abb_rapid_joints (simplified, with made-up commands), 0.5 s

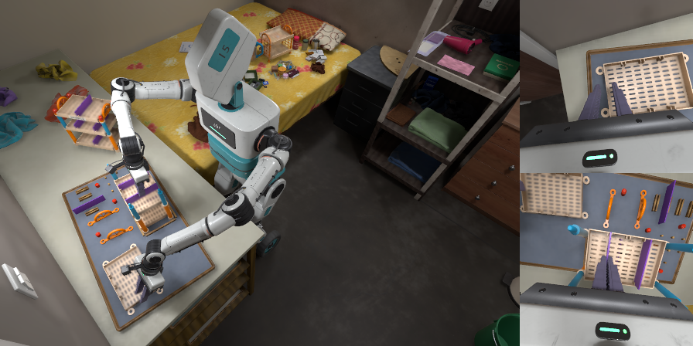R joints 107 24 -98 93 -83 86 77, 497 -84 195, 14 -2 -99, -15 -99 0, 2. L joints 96 21 -124 56 -81 43 32, 721 206 60, 46 -5 -88, -10 -99 0, 27. Torso joints 349. Base. Camera 650 701 1218, -44 -41 -80, -70 71 3
T_ROB_R: MoveAbsJ [107.1,24.0,-98.3,93.3,-82.6,86.1,77.0], v10, fine, tool0;
T_ROB_R: g_MoveTo 2.3;
T_ROB_L: MoveAbsJ [96.4,20.9,-124.3,56.0,-80.9,42.7,31.6], v10, fine, tool0;
T_ROB_L: g_MoveTo 27.1;
Set_torso [348.7];
Set_base [0.0,0.0,0.0];

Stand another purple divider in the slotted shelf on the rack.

T_ROB_R: MoveAbsJ [106.5,24.1,-98.9,93.7,-84.2,85.0,77.8], v20, fine, tool0;
T_ROB_R: g_MoveTo 0.0;
T_ROB_L: MoveAbsJ [95.2,20.5,-124.3,55.2,-81.2,41.9,31.6], v30, fine, tool0;
Set_base [-0.1,0.0,0.0];
